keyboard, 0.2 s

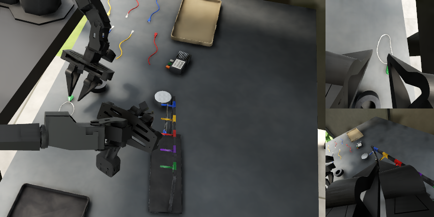R 30 831 771, 53 48 70, 80 1 -60, 0. L -173 978 982, -31 84 -45, -86 -5 51, 28. Camera 1034, 5 72 69, 100 -7 0

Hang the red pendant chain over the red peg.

R> d6 f3 w5
